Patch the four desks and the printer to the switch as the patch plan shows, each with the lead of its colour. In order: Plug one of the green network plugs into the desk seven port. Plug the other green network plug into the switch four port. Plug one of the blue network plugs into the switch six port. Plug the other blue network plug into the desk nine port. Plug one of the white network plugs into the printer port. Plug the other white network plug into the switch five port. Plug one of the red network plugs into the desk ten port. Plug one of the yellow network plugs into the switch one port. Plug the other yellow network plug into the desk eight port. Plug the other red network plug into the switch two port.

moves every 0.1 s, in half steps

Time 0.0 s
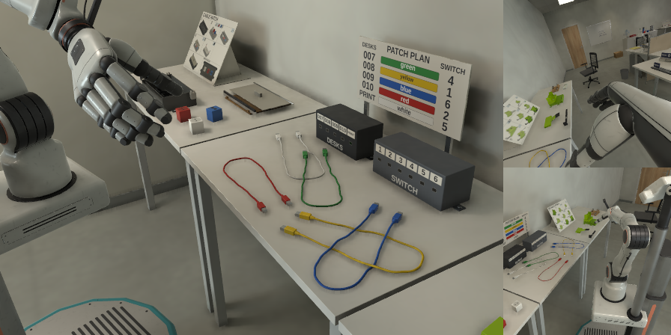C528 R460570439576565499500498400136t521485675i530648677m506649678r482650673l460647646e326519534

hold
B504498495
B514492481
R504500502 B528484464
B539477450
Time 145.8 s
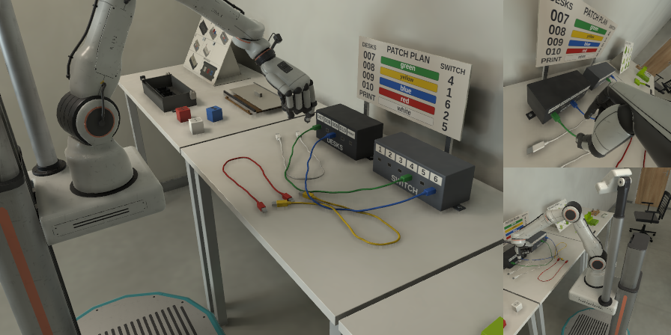C528 R528639590510599510578499437022t521536676i521597678m509562606r486557594l470555585e428522541

R468502510500464500500
R470504512500464500500
R472506514502464500500
R474508512502464502500
R476510512502464500500
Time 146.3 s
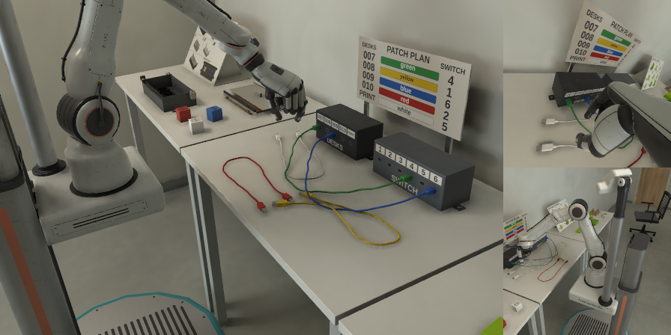C528 R520641594505599512595499468022t521536676i521597678m509562606r486557594l470555585e422518535

R476514514502464500500
R478518514500466500500
R482520512500468500500
R488520510502472500500
R494516504502480502500
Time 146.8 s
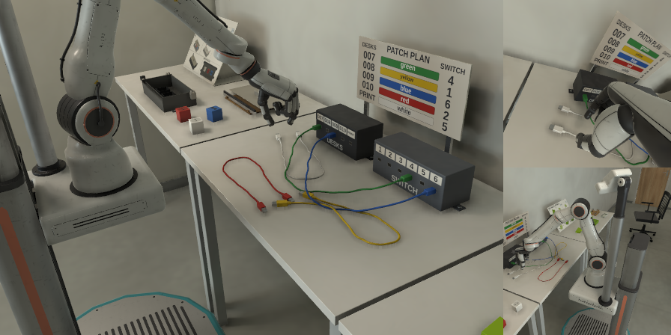C528 R515647598501599513600499499022t521536676i521597678m509562606r486557594l470555585e421517533

R498512500502488502500
hold
hold
hold
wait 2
R500498498
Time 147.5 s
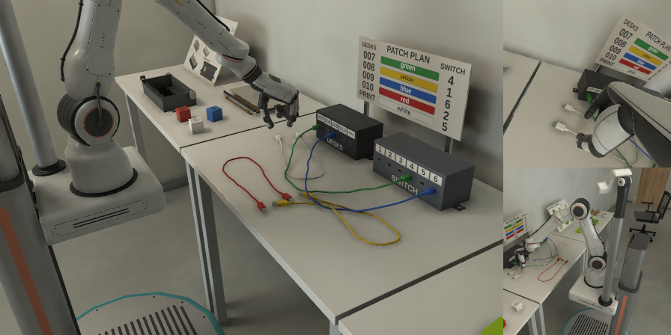C528 R515648599499599514600500504022t521536676i521597678m509562606r486557594l470555585e422517533

R502498498
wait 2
R498498498
R498498500
R496502512500500498500
R494510528
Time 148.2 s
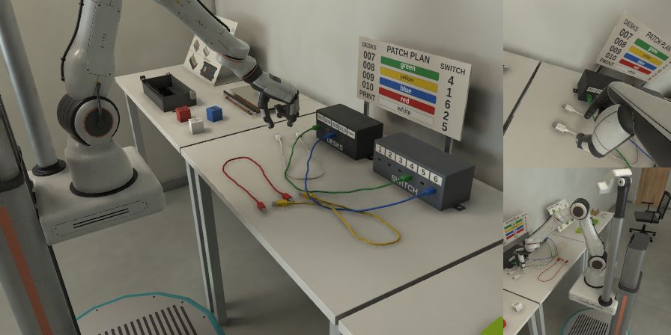C528 R515649600500599514600500504022t521536676i521597678m509562606r486557594l470555585e422517534

R492528540
R494542542500502500500
R494548532
R496542518
R498532506
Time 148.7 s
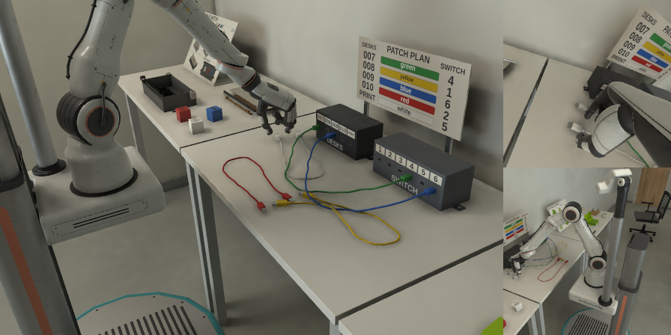C528 R514659609500599513600500503022t521536676i521597678m509562606r486557594l470555585e428523543

R500522502
R500510500
R498502498
hold
hold
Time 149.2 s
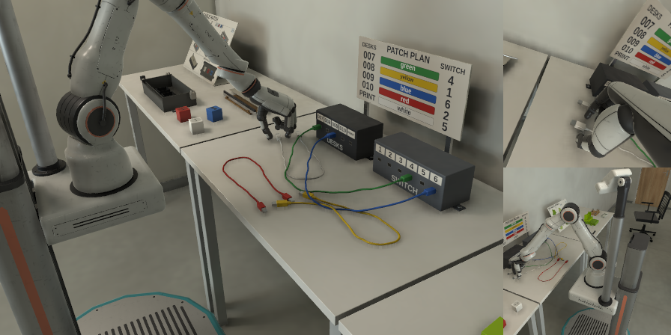C528 R514663609500599514600499503022t521536676i521597678m509562606r486557594l470555585e430524545

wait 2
R500498498
R500500498502498502500
R500502498
R500502498
R500502500
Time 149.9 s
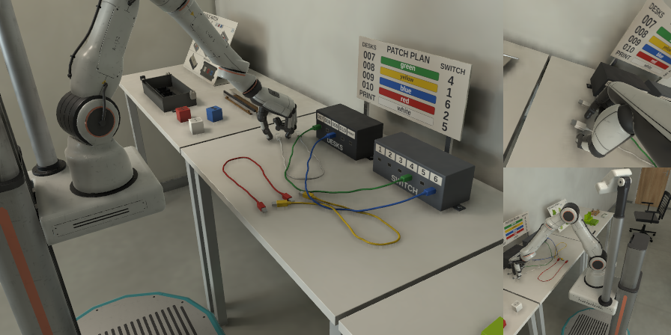C528 R514663609499599514600500504022t521536676i521597678m509562606r486557594l470555585e430524545

R498502498
R498504498
R498498498
hold
R500498498
hold
Rt501499501
hold
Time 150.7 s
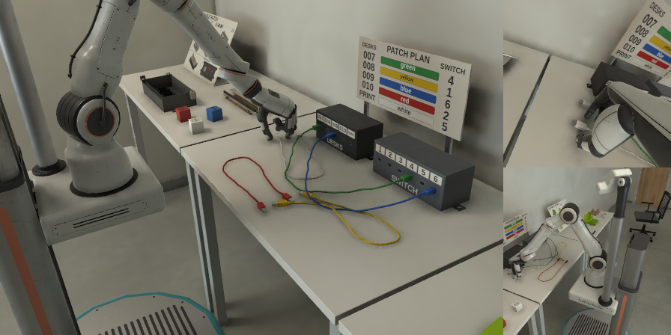C528 R514664609499599514600500504022t521536677i521597678m509562606r486557594l470555585e431524545

Rt501500501
Rt500505500i500496500
R498500498t500506500
hold
Rt500506500i500496500
Ri500496500
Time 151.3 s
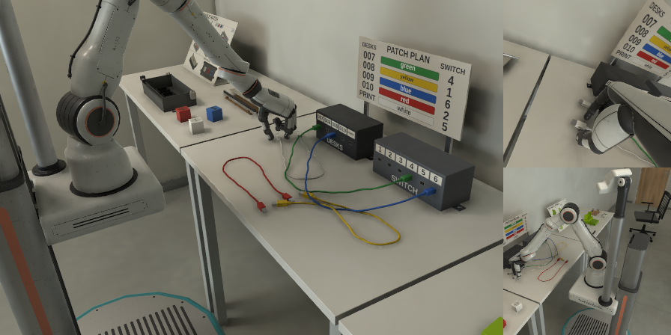C528 R514664609499599514600501504016t521541677i522593678m509562605r486557594l470555585e431524545

Rt500506499i500496500
Rt500506499i500496500
Ri500496500
Rt500504500i500496500
Ri500495500
